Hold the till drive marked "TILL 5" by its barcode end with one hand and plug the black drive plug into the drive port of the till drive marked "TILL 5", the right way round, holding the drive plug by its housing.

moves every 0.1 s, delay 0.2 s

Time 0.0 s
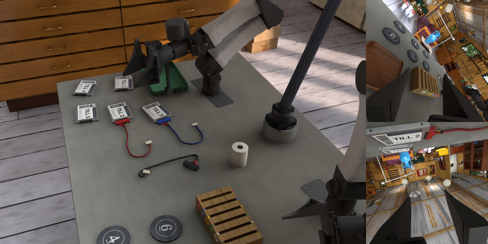C538 R453652493418512445556501417075 L545655356402520505491435575075

hold
R499498500499500499500 L499497501498500499500
R498494500498499496500 L498491503495500499500
R496491500495498492500 L497490505487501498500
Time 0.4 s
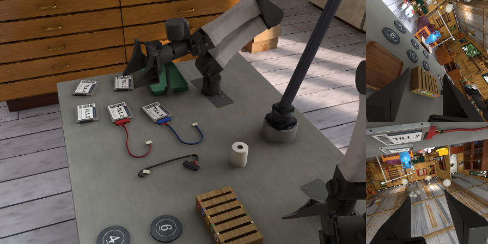C538 R453652494418512445556501417075 L545655356402520505491435575075

R494492499492497486500 L497493507480502497500
R492496499489496481500 L496496508474503496500
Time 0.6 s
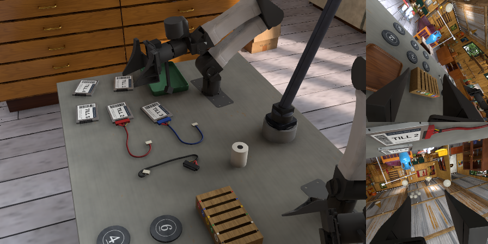C538 R453651494419514444557498418075 L545653357402521504490439579075

R490499499488496477500 L495497508470504496500
R489500499488496475500 L494497509466506495500
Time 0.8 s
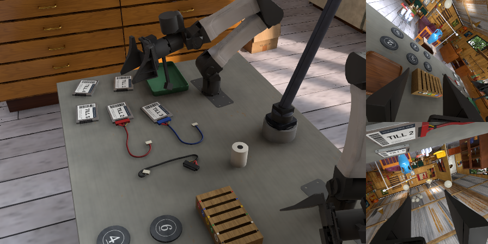C538 R452650493422519441557487419075 L544651358403523502490452587075

R490501499489497474500 L494497510466506494500
R490502499490499474500 L493496511466506492500
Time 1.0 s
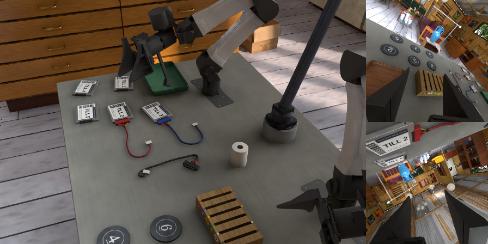C538 R450650493427527437556471423075 L543650360403526500492473596075

R489502499491500474500 L492496513466505491500
R489502500491500474500 L491497515467505490500
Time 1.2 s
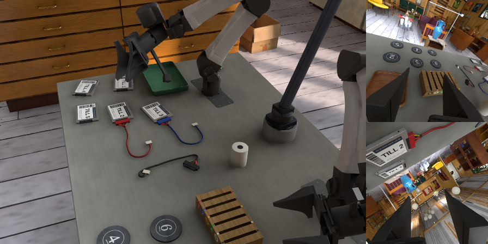C538 R448650493434535434551456426075 L542649362405530497496496600075

R489502500492501473500 L490498518468506488500
R489502500493503472500 L488497521468507485500
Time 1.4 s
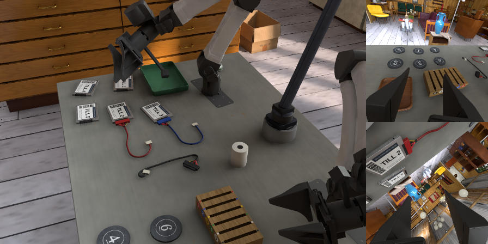C538 R446651493440542431542443429075 L540648364406534493499519598075

R488503500494504472500 L487497523469506483500
R488503500495505473500 L486496524469507483500
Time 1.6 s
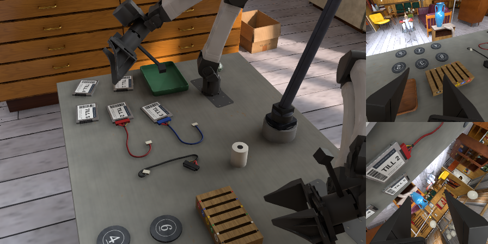C538 R444651493448549430529433432075 L538647368409540489506539592075

R488504500496506472500 L486497526470508482500
R488504500497507472500 L486496527471509481500
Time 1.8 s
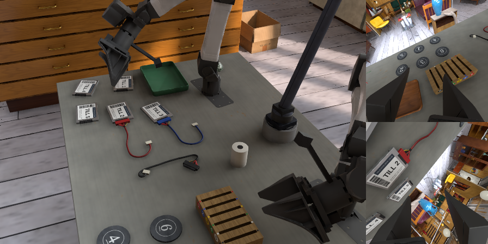C538 R441652493456555429514426434075 L535646372414548483515556581075

R487504501498508473500 L486496528472510480500
R487505501499509473500 L486497530472512479500
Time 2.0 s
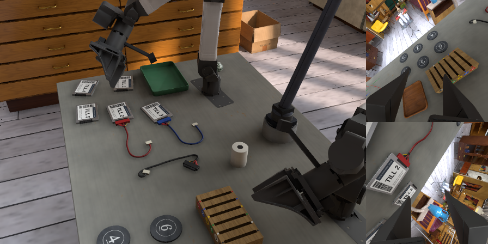C538 R439653493464561429497424436075 L532646377419554477526568568075

R487505501500510473500 L485499532473514477500
R486505502500511473500 L483501534474515476500
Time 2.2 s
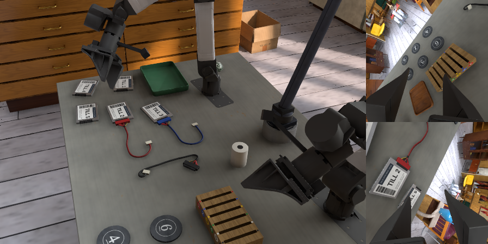C538 R437653493472566430480425437075 L529645383425560472539574554075

R485505503501513474500 L481504537474516476500
R485506501502513474500 L479507540475517475500
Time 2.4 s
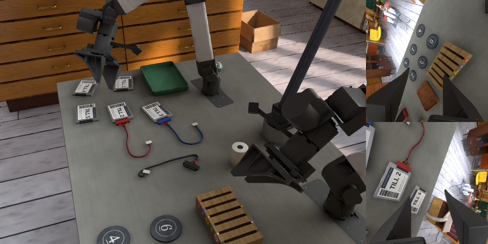C538 R434654493480570432462430439075 L525645389433566467555575538075

R486507501503513475500 L477510542478516475500
R485507502503514475500 L477514541479515475500
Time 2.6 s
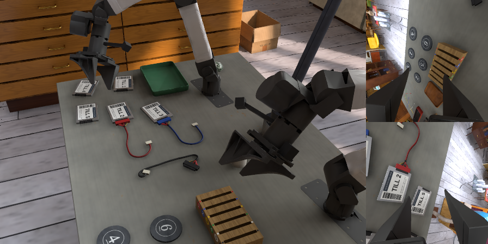C538 R431655493487574434446439443075 L521646396440570462569570519075

R485508502504515476500 L479516538480516476500
R484509501504515476500 L482517534481518477500
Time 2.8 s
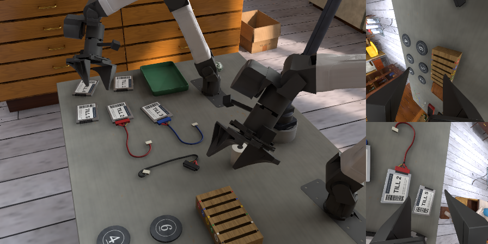C538 R429656493494577436431450447075 L516648405448574458582558502075

R484510502505516476500 L483518531481521477500
R484513500506516477500 L484521528483522477500
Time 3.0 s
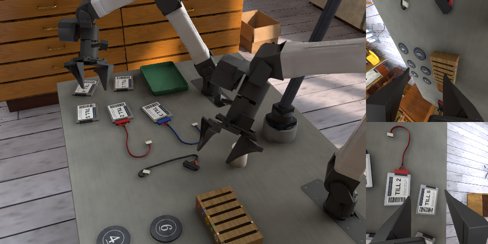C538 R426657493500579438419463454075 L512651412455576454589544486075

R485517502507516478500 L485525526484521477500
R486523501506513483500 L486530524487517481500
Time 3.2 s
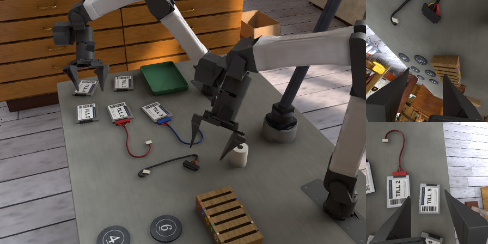C538 R423659493506580440410479462075 L509654418460577451591527468075

R490529500503508490500 L488535520492511488500
R494529499 L493534513496505494500
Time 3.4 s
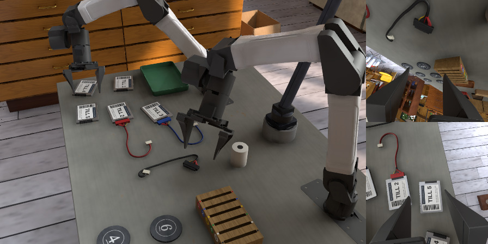C538 R419662494511581443404494472075 L505659423465578448588509454075

R497525499 L496527507
R500518500501500499500 L498518503
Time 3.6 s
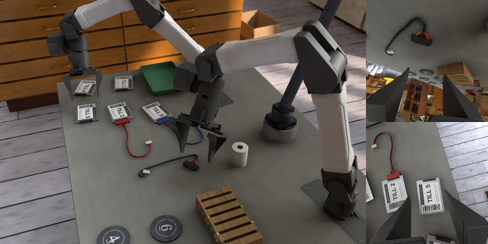C538 R418668494513582444403499476075 L504667427467578447586501448075

R501510499 L500510500
hold
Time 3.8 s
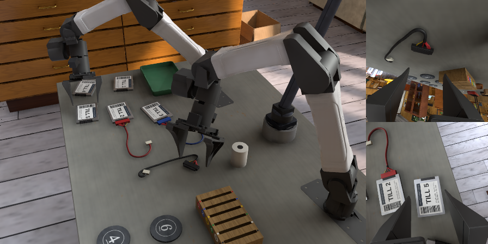C538 R417672494513582444403499476075 L503671428467578447585501448075

hold
R500504501500500499500 L501504501499501500494
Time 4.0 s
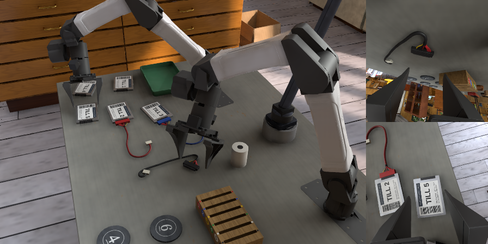C538 R417672494513582444403499476075 L503672428467578447585501448075

R498506506499501498500 L500505506499502500500
R497507510 L500507511498503500490
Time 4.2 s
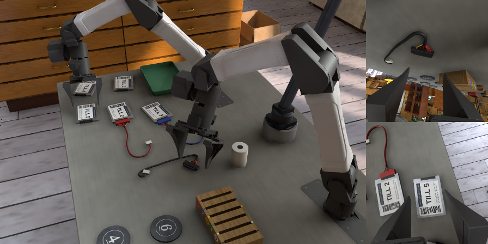C538 R417672494513582444403500476075 L503672428467578447585501448075

R495506516498501498500 L499508515498503501500
R495505519497502497500 L497507517499503502500
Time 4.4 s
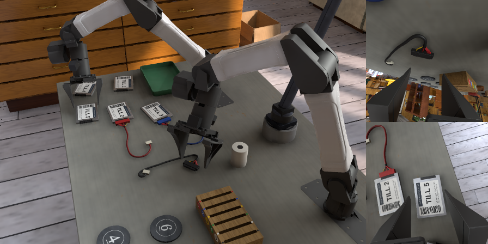C538 R417674495514581444403501477075 L503673429466578447585500447063

R495505517 L497506515499503502500
R497505513498501498500 L497505512
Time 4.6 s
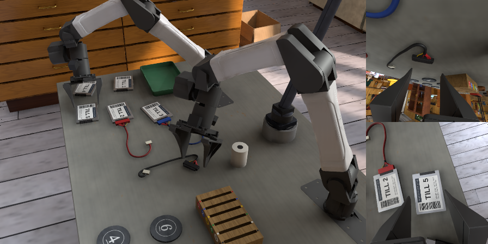C538 R416675498515580442403502477075 L503674432465577446583500445063

R498504507 L498505507
R499504504 L498504504
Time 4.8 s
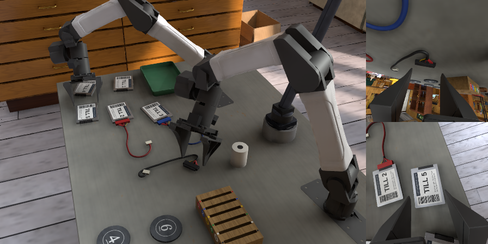C538 R415675502515580441402503479075 L503675435463576447582500443063

R500503501499500499500
L499502501
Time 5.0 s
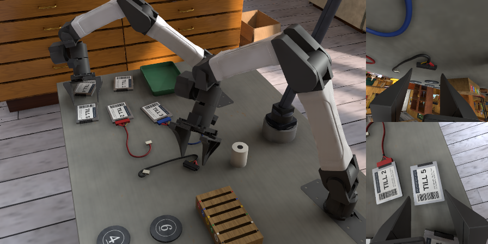C538 R415676503515579441402503479075 L503676436463576447582500443063

R500501501
hold
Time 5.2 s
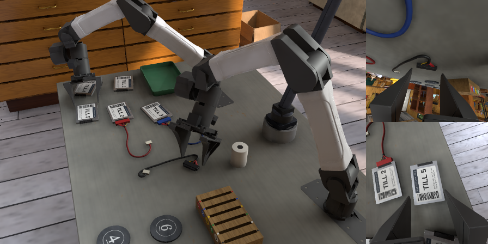C538 R415677503516579440402504479075 L503676436463576447582500443063

hold
R499504500501500500500 L499505500500500500500
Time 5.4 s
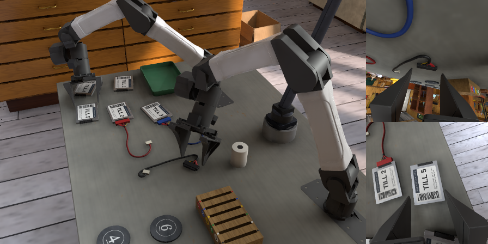C538 R415676503516579440402504479075 L502676436463576447582501443063

R499507499 L498508499501500500500
R499510501501500500500 L499511500
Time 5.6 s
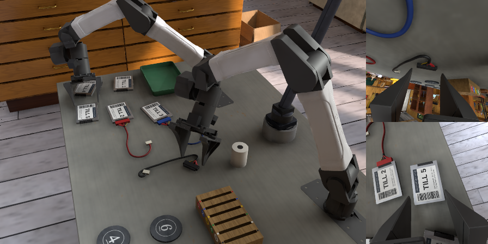C538 R415676503516579441402503479075 L502676436463576447582501443063

R501511500 L500512499
R501510500501500499500 L500510498
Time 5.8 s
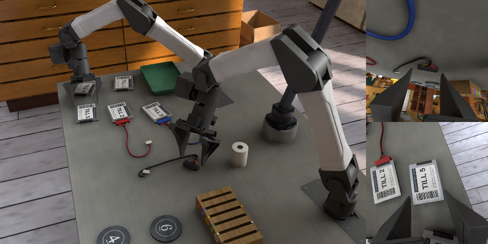C538 R414677503515579441402503479075 L502678436462576448582502443063

R501508500 L500507498
hold
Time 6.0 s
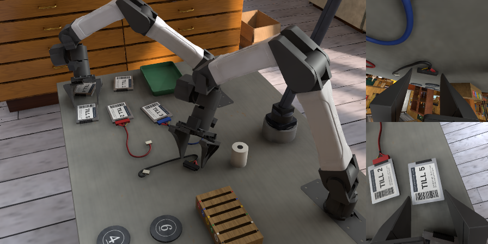C538 R415679503515580441402503479075 L502680436462576448582502443063

hold
R501505499 L500504499500500499493
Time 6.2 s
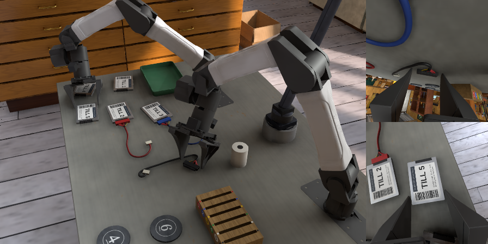C538 R414679503515580442402503479075 L502680436462576448582502443063

L500505499
hold
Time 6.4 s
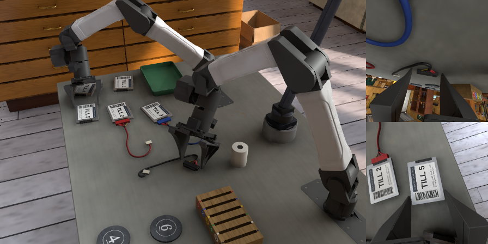C538 R415679503515580442402503479075 L502680436462576448582502443063

R501505499
R500505499500500499460 L500505499500500499460
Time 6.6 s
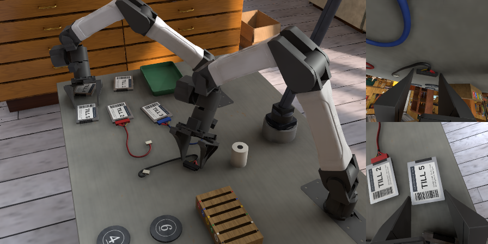C538 R415680503515580442402503479075 L502680436462577448582501443056

R501505499500500499460 L500505499500500499460
R500505499501500500460 L499505499501499500490
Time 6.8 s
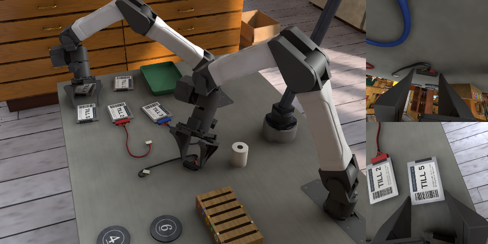C538 R415680503515580442402503479075 L502680436462577448582501443046

R500505499501500499490 L499505499501499500490
R501505500501500499490 L499506499500500500490
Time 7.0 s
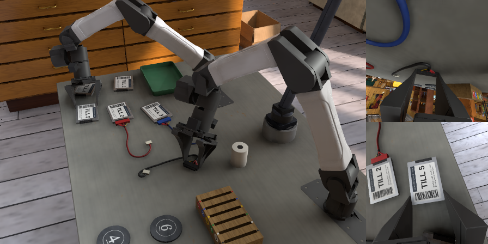C538 R415680503515580442402503479069 L502680436462576448582501442045

R500505500501500500490
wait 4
R500500499 L500499499
R501494499 L500490499
R503482496500499500500 L499472499
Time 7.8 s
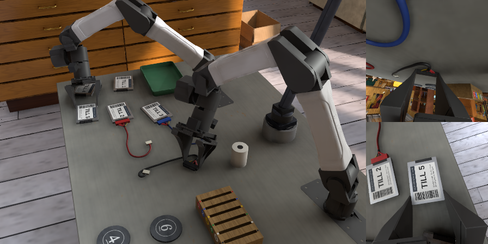C538 R415680503515580441402503479069 L502680436462576448582501442045

R507469492500498501500 L498453500501500501500
R512463483499494503500 L498445498500505501500
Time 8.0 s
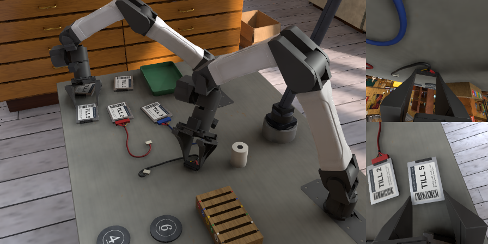C538 R415679502516579441402504478069 L503678435463576447582499442045

R519464476498490505500 L500449494497511500500
R525471469497488505500 L502461491494516499500
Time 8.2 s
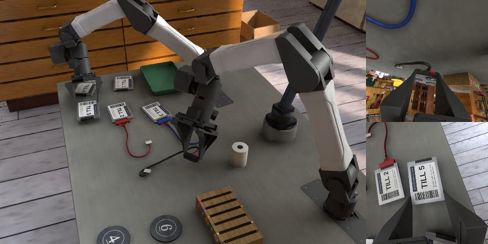C538 R417673500517579442403503477069 L502669435463576447581500442045

R529476467496487504500 L503472490492518499500
R531479466496487504500 L503481489492518499500
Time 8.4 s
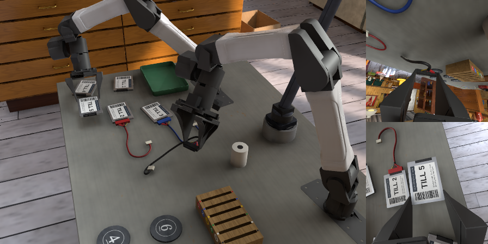C538 R420667495518580442405499469069 L502660434458575449575498434045

R531480465496486505500 L502485489492518500500
R531481464495486506500 L502487490492518500500
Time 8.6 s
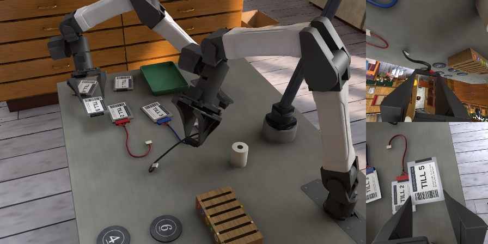C538 R426664489521579442408496461069 L503655432453573451567493426045

R530482464495486506500 L502489490492518500500
R531483465495486505500 L503491490493519499500
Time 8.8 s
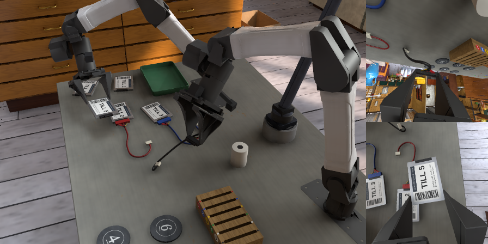C538 R432661482524579443413492452069 L503653430447571453557488419045

R530483465494487505500 L503492492493519499500
R530484465494487505500 L503492492493519499500
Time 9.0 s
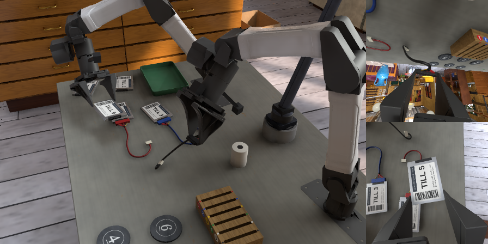C538 R438658475527578444418488444069 L504651428442569456546483413045

R531484465494486505500 L502493491493519499500
R530484465494486505500 L502495491494518498500
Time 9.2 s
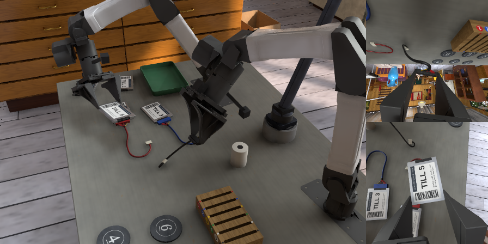C538 R444656469530577444424483437069 L505650427437567461534478408045

R531484465494486505500 L502496491494519498500
R531485465494487504500 L502496491494519498500
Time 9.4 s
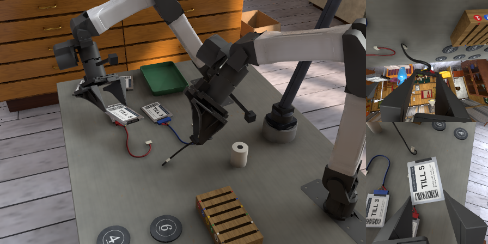C538 R449654462533576444431479431069 L505649425433566466522473406045

R532485465494487504500 L502495491494519497500
R531485465493487505500 L502496492494518497500
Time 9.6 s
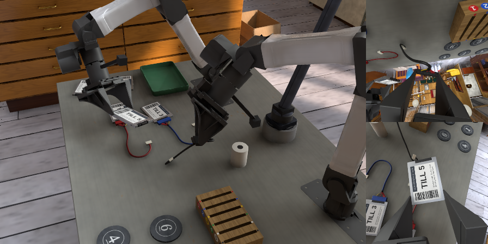C538 R455652455536576445439475425069 L505648423430566472509469405045

R531484465493487505500 L502497493494518497500
R531484465493487505500 L502497493494519497500
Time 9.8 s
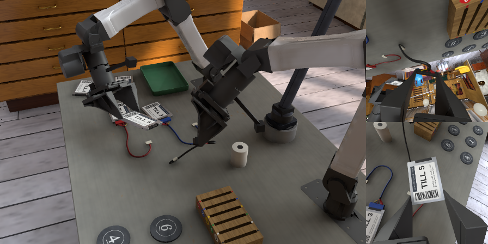C538 R462650449539575447446472421069 L506647422429567478496465406045

R532484466493488504500 L499496493495518498500
R528487472495492503500 L494497496496514499500
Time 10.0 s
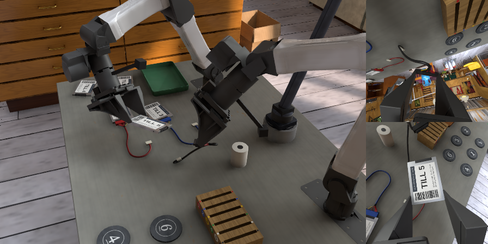C538 R468648442541574448454467417069 L506647420428568484484461409045

R522491480497496501500 L491498500497509499500
R513494488 L493499501
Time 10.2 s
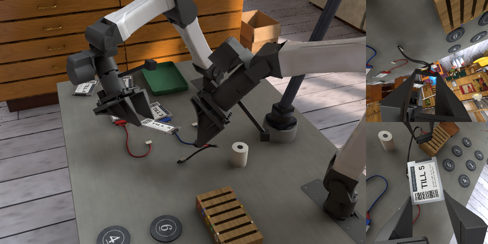C538 R474646436544574448462463415069 L506647419428568490472458414045

R506495495 L495498501
hold
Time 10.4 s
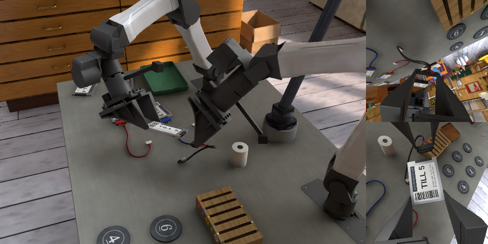C538 R477645433544574449464462415069 L505647419428569492467457416045

hold
hold
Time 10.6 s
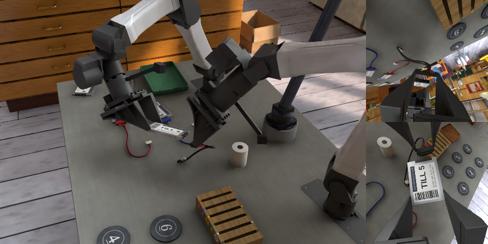C538 R478646432544574449464462415069 L504647419428569492467457416045

L496496507502502502500
L494494513503503502500
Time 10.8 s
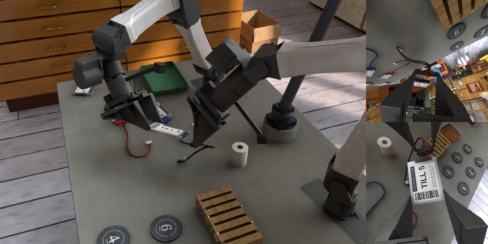C538 R478646432544574449464462415069 L504647419428569492467456416045

L492493514503502502500
L491494513502502502500
